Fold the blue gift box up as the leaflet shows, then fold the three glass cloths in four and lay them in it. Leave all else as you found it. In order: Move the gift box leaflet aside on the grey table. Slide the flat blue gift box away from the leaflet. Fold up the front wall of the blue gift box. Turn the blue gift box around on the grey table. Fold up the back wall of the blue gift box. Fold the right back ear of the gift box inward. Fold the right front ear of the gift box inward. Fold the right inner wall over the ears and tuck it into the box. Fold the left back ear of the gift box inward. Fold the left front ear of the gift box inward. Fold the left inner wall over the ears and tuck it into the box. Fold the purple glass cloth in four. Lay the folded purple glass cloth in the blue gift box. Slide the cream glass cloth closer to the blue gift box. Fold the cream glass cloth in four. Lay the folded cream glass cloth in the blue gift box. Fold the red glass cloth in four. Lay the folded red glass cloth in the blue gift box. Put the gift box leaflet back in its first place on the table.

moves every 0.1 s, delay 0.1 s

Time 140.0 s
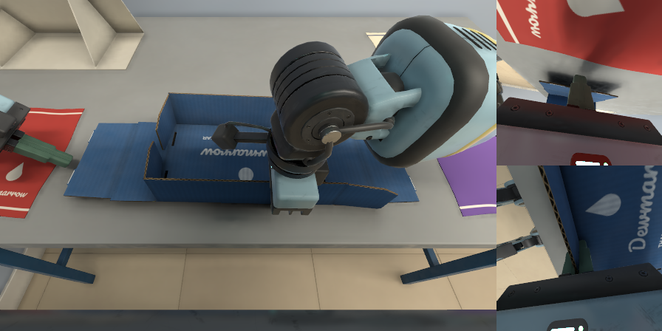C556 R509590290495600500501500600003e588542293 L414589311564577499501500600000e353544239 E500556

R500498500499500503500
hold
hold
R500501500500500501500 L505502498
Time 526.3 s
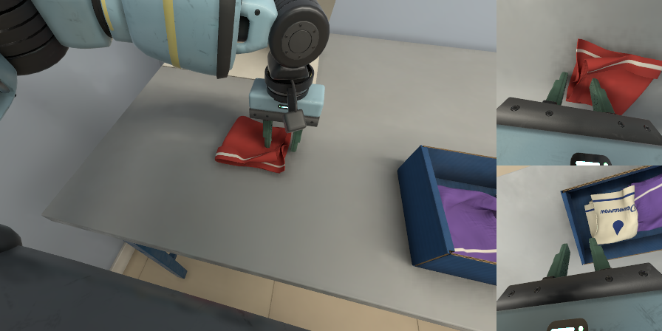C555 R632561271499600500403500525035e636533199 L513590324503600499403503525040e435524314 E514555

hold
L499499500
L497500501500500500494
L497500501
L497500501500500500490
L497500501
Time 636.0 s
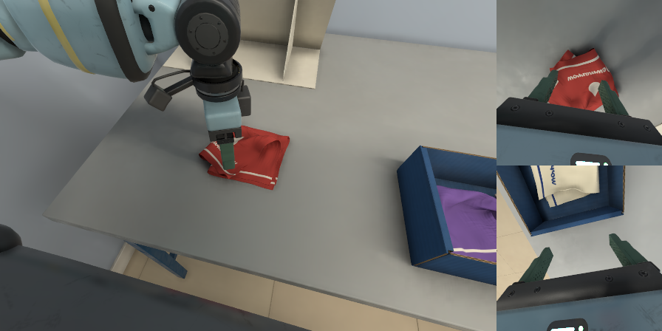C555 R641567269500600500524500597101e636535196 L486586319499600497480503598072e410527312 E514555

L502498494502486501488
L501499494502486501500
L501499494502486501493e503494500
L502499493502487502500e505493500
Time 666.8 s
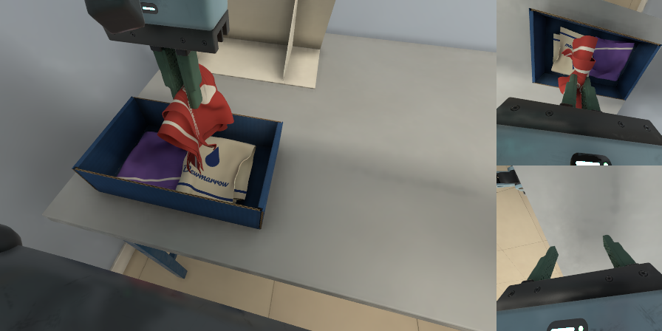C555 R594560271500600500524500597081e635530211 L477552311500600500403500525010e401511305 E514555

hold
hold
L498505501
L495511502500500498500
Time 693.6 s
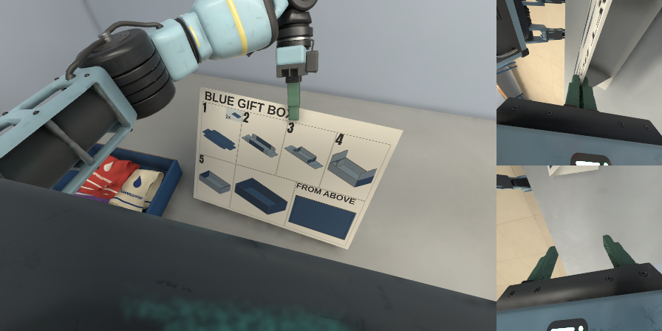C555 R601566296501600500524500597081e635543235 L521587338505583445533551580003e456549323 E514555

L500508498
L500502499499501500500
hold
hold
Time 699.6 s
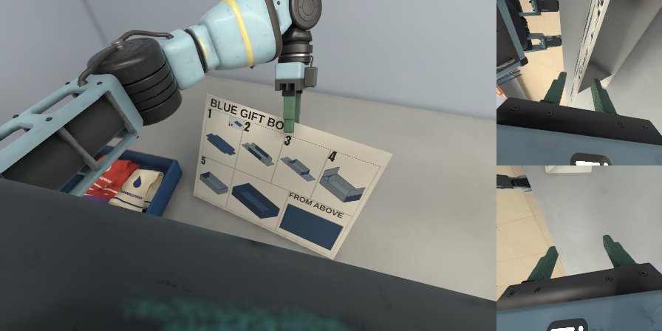C555 R601566296501600500524500597081e635543235 L521592339502584445538550578045e459550322 E514555

L499472518500500500504
L494473515503498502500
L488477510506495503504
L483481506509493504500e466486511
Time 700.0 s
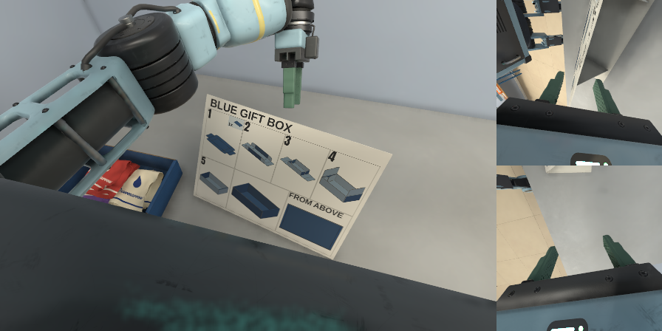C555 R601566296501600500524500597081e635543235 L519581346502585447537549579052e465542320 E514555

L481485502510492505503e461483510
L481488500509492505500e463482507
L481489499509492505504e466482505
L481489499509492505500e469484502
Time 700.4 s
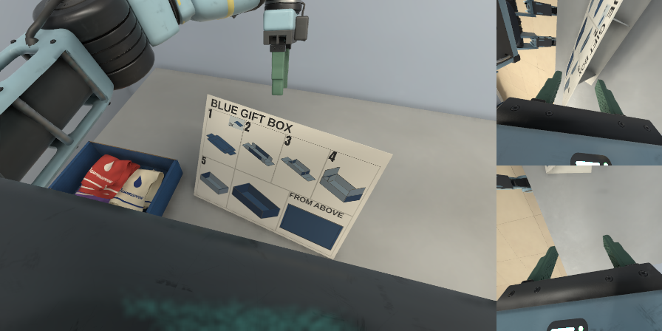C555 R601566296501600500524500597081e635543235 L512574348502591459524539589059e450535324 E514555

L481488500509491504503e471484500
L481488500509491504500e474486499
L480489500509492505504
L478489500510492505500
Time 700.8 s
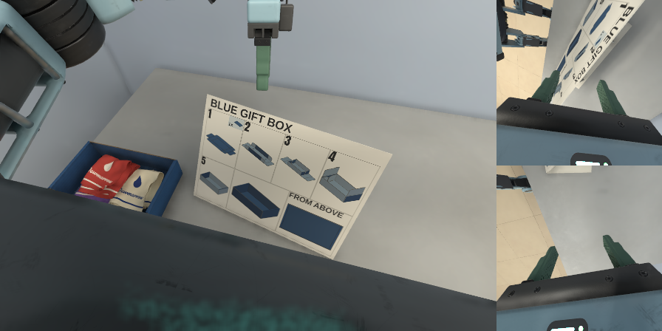C555 R601566296501600500524500597081e635543235 L503569347500596473510527596066e437528324 E514555

L475491499509492504500
L469495499508493501500
L465499498508494499503
L463502498507495498500
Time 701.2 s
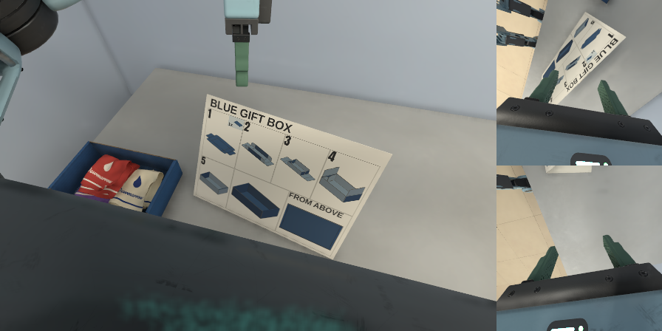C555 R601566296501600500524500597081e635543235 L492566347498599486497513599070e424525323 E514555

L463502498507495498500e458500489
L463502498507495499500e458500486
L463501497507495499503e459502484
L463502498507495498500e462504483
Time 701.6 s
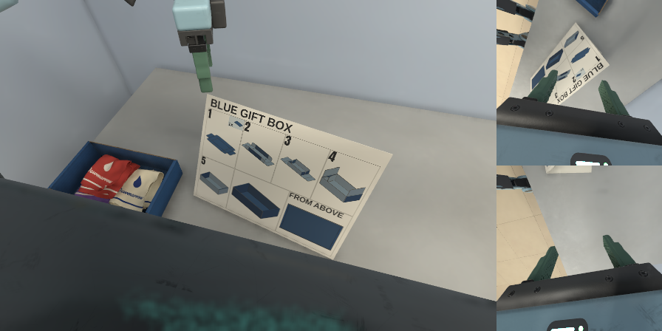C555 R601566296501600500524500597081e635543235 L476566346501600498489502599073e404525318 E514555

L462502498507495498500e463505481
L463502498507495498500e464506479
L463502498506495499500e465506477
L463501498507495499500
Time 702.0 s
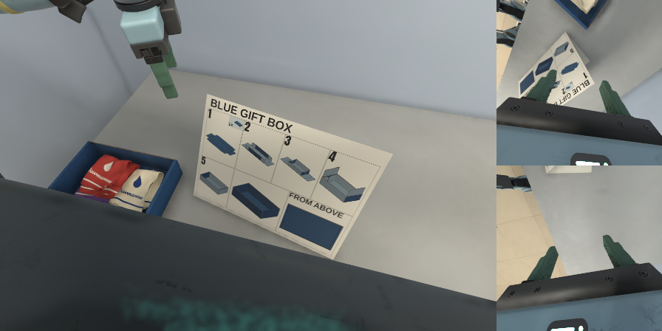C555 R601566296501600500524500597081e635543235 L459567345504599509482492598076e387527310 E514555

L464501498507495498503
L471502498505496499500
L481501498503497499500
L491500500
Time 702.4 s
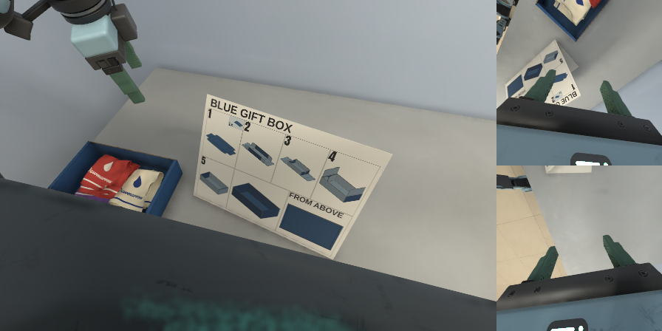C555 R601565296501600500524500597081e635543235 L444568344506598519475483595079e374531300 E514555

hold
L500500500
hold
hold
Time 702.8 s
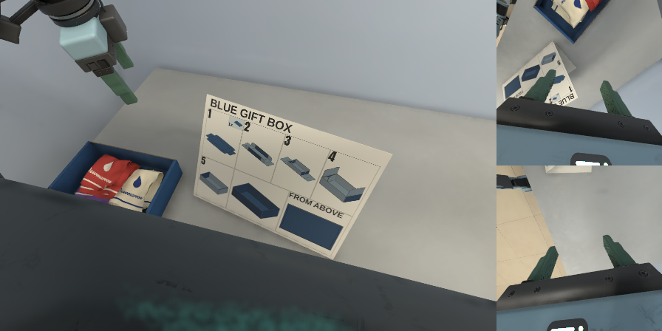C555 R601566296501600500524500597081e635543235 L442568344506598520473482595079e372532298 E514555

hold
hold
hold
hold
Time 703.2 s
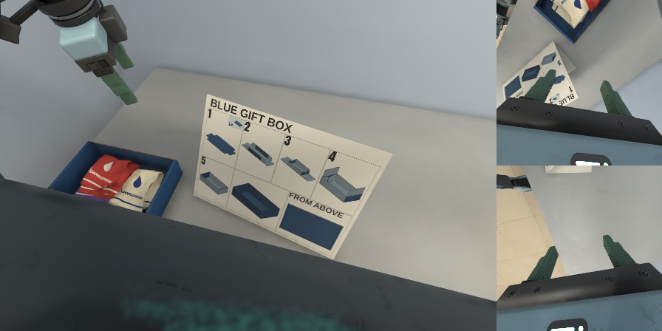C555 R601566296501600500524500597081e635543235 L442568344506598520473483595079e372532298 E514555

hold
hold
hold
hold
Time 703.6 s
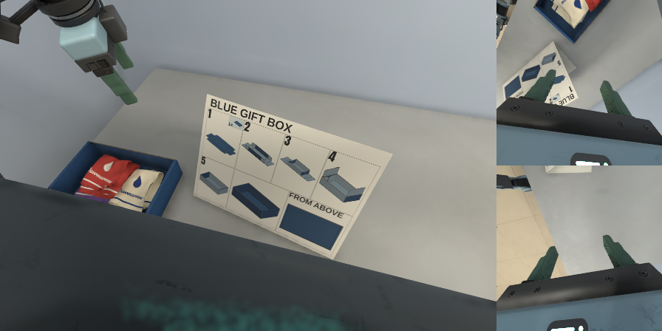C555 R601566296501600500524500597081e635543235 L442568344506598520473483595079e372532298 E514555

done
